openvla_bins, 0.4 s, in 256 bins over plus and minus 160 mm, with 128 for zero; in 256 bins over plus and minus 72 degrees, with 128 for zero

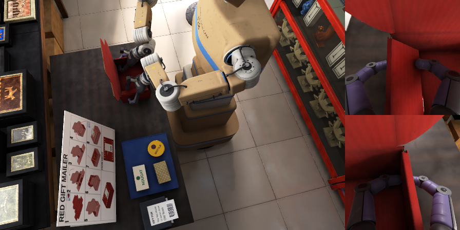R -295 -267 1384, -75 30 59, -6 -92 39, 5, tips 0 -9 129, 0 13 130. L -228 -101 1287, -65 44 62, -25 -90 37, 46, tips 0 31 131, 0 -31 131. Base. Camera 1191, 4 -39 -92

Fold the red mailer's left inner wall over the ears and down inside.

128 128 128 128 128 128 0 128 128 128 128 128 128 127 130 130 128 127 128 84 128 130 129 128 133 128 128 128 128
